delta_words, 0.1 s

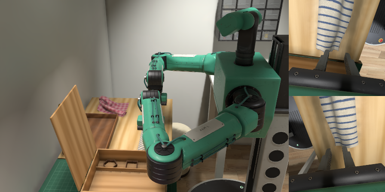R 39 728 1249, 0 100 0, -99 0 12, 28. L 14 728 1026, 0 100 0, 99 0 -11, 39. Base. Camera 1575, -1 44 90, 100 2 0

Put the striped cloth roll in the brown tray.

R left 25 up 15 away 13 tipaway 0 open 40 L left 28 up 16 near 3 tipaway 0 open 40 B500500500
